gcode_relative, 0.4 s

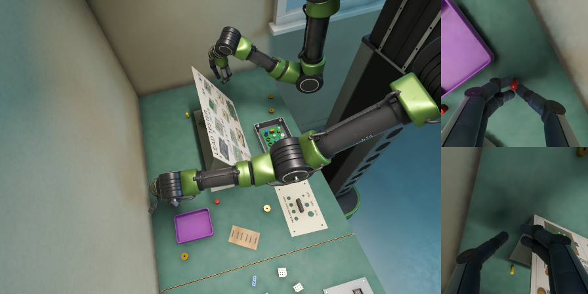R 334 -428 123, 0 0 -100, -35 94 0, 18, tips 0 -18 146, 12 17 146, -12 17 146. L 717 -8 31, 0 0 -100, 66 -75 0, 2, tips 0 10 145, 12 -12 148, -12 -6 146. Base. Camera 592 390 926, -12 -51 -85, -92 38 -9

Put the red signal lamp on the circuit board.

T1 G91 G1 X0.0 Y0.0 Z0.0 A0.0 B0.0 C0.0 S17.8
T2 G91 G1 X-6.3 Y4.9 Z37.5 A-0.1 B0.1 C-3.9 S0.0
